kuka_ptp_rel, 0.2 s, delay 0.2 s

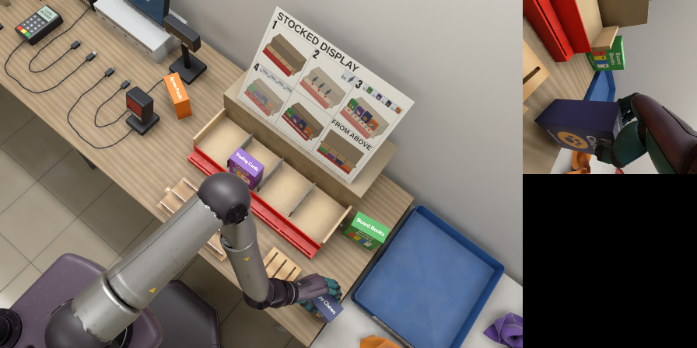R joints 10 76 -29 108 13 -51 -22, 444 -362 118, -3 -71 -70, 98 -15 10, 49, tips 16 14 124, 21 77 125, 4 78 125, -12 79 121, -28 73 109. Torso joints 924. Base. Camera 229 -215 1322, 31 17 -94, 61 -79 7

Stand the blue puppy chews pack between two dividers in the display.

PTP_REL {A1 -6.12, A2 -3.99, A3 0.58, A4 4.20, A5 5.21, A6 -0.01, A7 -1.85}
GRIP(34.1)
